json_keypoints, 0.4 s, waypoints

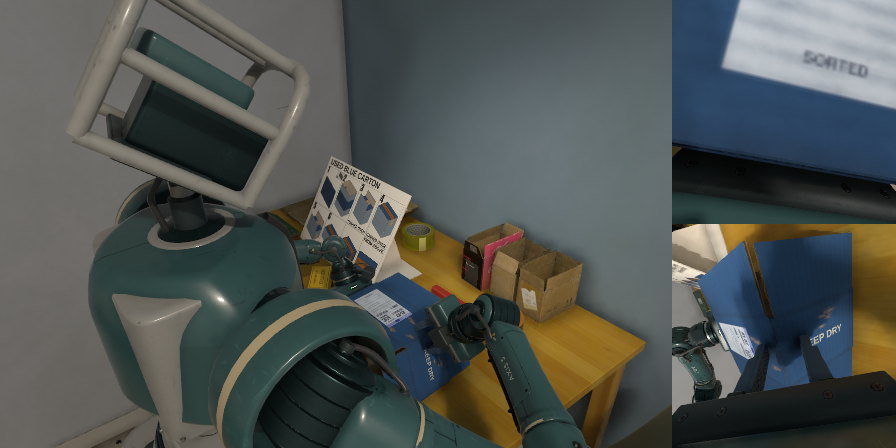R 421 -11 126, 0 70 -71, 1 -71 -70, 40. L 412 187 23, 1 -50 -86, -100 -1 0, 50. Base. Camera -84 -494 756, 48 74 -46, 82 -57 -7
{"right": {"points": [421.1, -95.3, 210.9, 420.4, 10.6, 147.0, 421.1, -32.1, 104.6]}, "left": {"points": [410.9, 247.7, 126.6, 376.6, 187.0, 22.8, 446.9, 187.7, 23.0]}, "base": [0.0, 0.0, 0.000]}

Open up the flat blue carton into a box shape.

{"right": {"points": [419.9, -37.7, 216.5, 419.6, 51.7, 130.5, 420.6, -1.8, 97.8]}, "left": {"points": [410.7, 298.7, 153.6, 374.5, 236.7, 50.7, 447.9, 237.8, 50.4]}, "base": [-0.1, 0.1, 0.000]}
